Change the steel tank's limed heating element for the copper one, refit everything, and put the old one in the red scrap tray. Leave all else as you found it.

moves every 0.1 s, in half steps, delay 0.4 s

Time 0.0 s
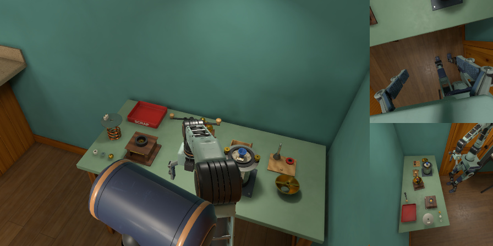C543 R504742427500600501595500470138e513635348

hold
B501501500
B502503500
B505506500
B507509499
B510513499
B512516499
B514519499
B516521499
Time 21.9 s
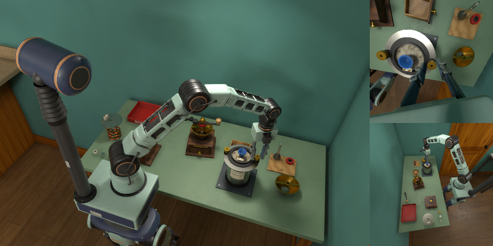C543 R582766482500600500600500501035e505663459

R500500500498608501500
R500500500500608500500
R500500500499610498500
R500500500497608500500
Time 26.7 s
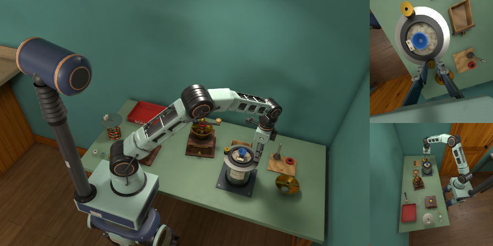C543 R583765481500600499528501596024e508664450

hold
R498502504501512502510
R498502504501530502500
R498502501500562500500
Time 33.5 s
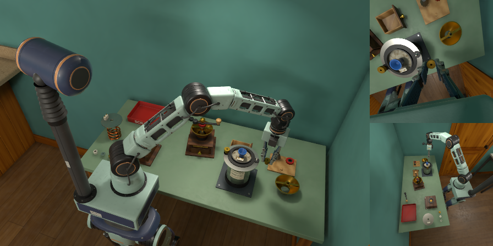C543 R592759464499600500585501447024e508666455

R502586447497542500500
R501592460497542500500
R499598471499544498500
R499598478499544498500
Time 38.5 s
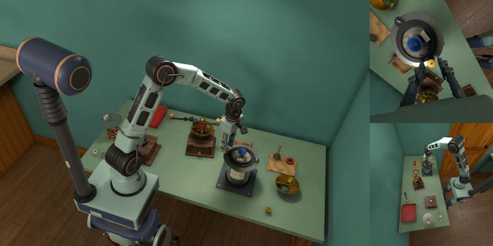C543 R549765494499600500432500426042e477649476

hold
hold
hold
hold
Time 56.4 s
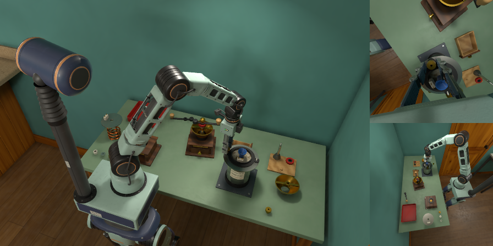C543 R548766494499600500561500579035e487647456

R500500500500608500500
R500500500498610501500
R500500500497610500500
R500500500497610500500
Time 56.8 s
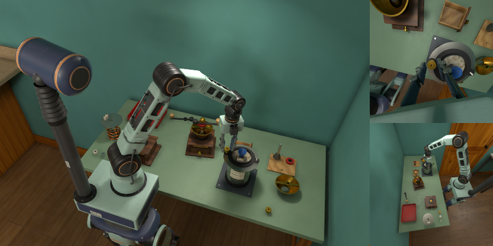C543 R549766494500600500600500500035e484647462

R500500500498608501500
R502500499500608500500
R502500499499608498500
R500500500497608500500
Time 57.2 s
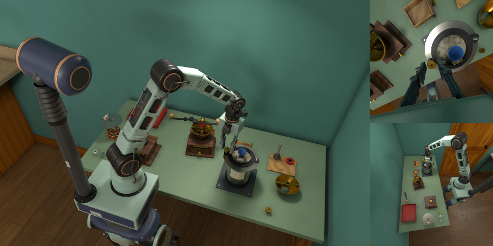C543 R549765494500600500568500426035e481647467

R498500501498608501500
R500500500500608500500
R499500498499608498500
R500500500499608498500
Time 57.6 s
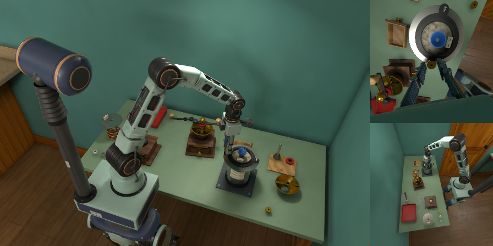C543 R549765494500600500503500400035e479648471

R500500500500608500500
R502500499500608500500
R500500500498610501500
R498500501497610500500
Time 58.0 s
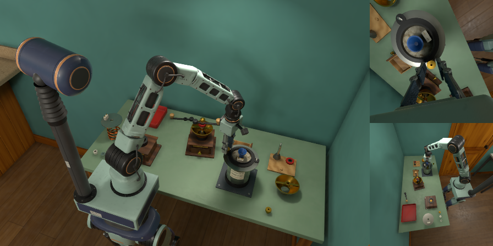C543 R549765494500600500423500437035e476649478

R500500500499608498500
R502500499499604498483
R502500499500574500500
R500500503500534500500
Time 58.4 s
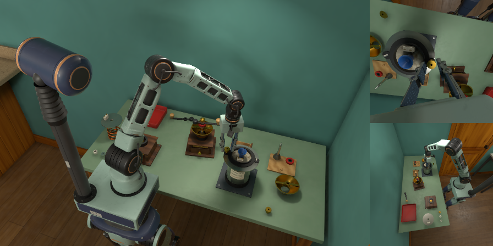C543 R548765494500600500401500513035e474652484

R502500499500474500500
R500500500500420500500
R500500500500396500500
R500500500501392502500
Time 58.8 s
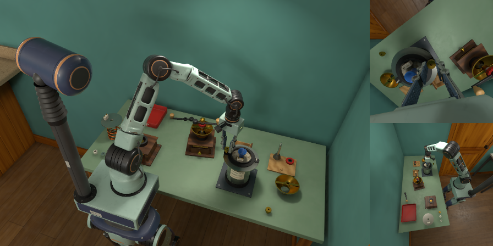C543 R548765494500600500422500562025e472654489

R500500500501394502500
R500500500501394502500
R500500500501394502500
R500500500501392502500
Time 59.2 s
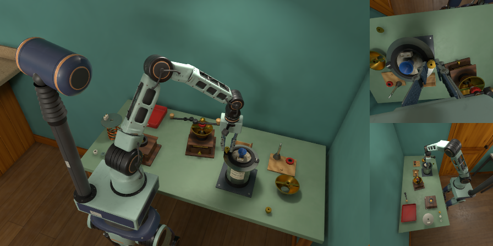C543 R548765494500600500400500499024e474651483

R500500500501392502500
R500500500501392502500
R500502500501394502500
R500502500501394502500
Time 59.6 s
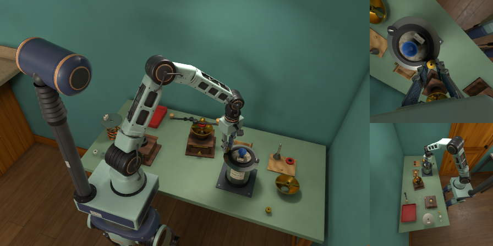C543 R548765494500600500424500435024e476649478

R501502502501392502500
R501502502501392502500
R501502502501394502500
R501502502503394500500
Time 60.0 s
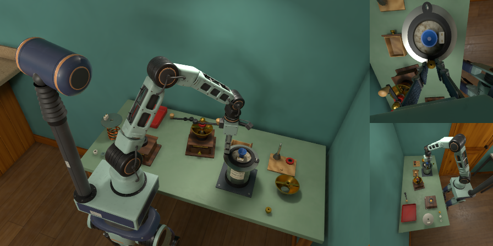C543 R548765494500600500494500400024e478648473

R500502503503392500500
R500502503501394502500
R500502503501392502500
R500502503504392502500
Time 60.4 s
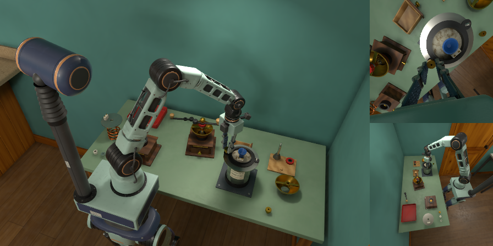C543 R549765494500600500575499434024e481647466

R500502503504394502500
R500502503501400502500
R498498501500438500500
R498496501500478500500
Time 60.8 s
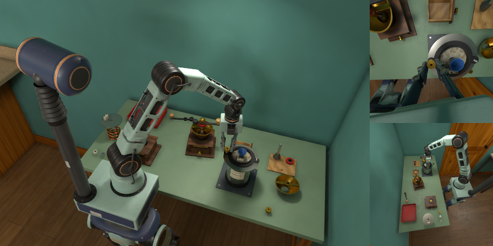C543 R549765494500600500600500508024e484647462

hold
hold
R498498501501500502500
hold
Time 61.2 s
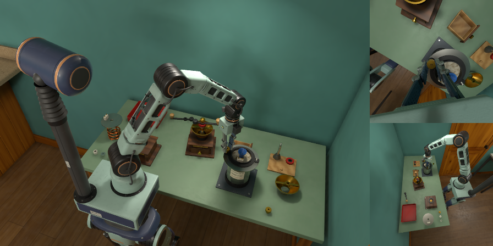C543 R549765494500600500585500553024e485647459

hold
R500484503
R498468501
R487458499502504499500
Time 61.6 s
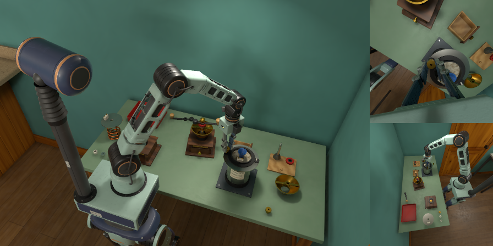C543 R549765494500600500585500553024e485647459

R474460494500510500500
R441478483500514500500
R416502471500518500500
R411522453498520501500
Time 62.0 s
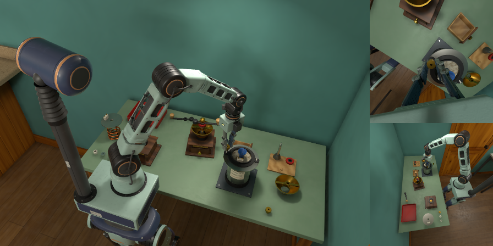C543 R548759494500600500585500552024e482645457

R425538435500522503500
R454556425500522503500
R477570423498522501500
R494586429498522501500
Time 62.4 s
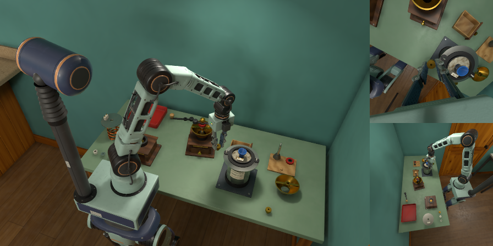C543 R532759488501600500591499541024e469638453

R500592441500520500500
R503598456500520500500
R503604466497522500500
R502604479497522500500
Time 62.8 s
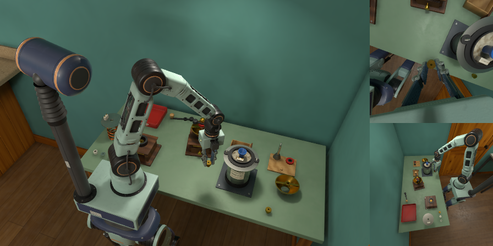C543 R526774472500600501597500525024e472639451

R501598487499518498500
R500580493499514498500
R500554497499508498500
R500532500502504499500
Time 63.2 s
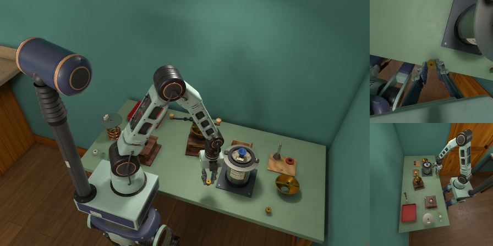C543 R526796465499600500600501510024e489648454

R500520500
R500510500500500500500
hold
hold
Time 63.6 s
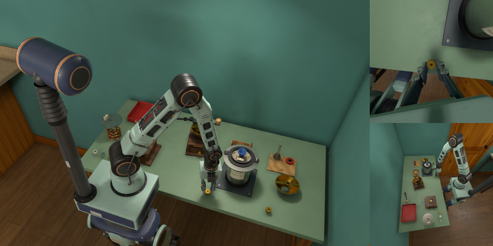C543 R526809464500600500600500503024e498656457

R500500500
hold
hold
hold
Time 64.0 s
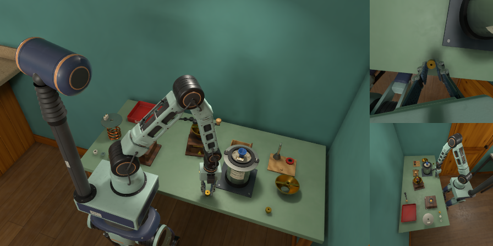C543 R526811464500600500600500502024e500658457

R500500500500500500517
hold
hold
hold
R500498500500500500503
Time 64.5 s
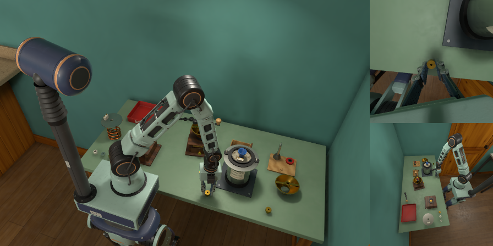C543 R526811464500600500600500502024e500658457

R500480500500498500500
R500454500500496500511
R501424502500492500500
R501404502500486500517
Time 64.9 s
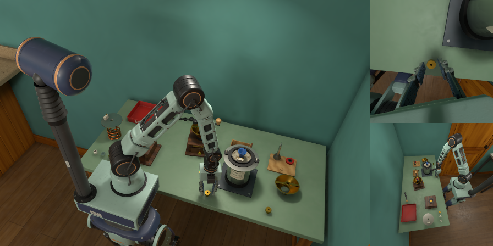C543 R526810464500600500600500502045e500658457

R500394500500482500500
R500392500500482500517
R502392499501482502500
R503392500501480502517
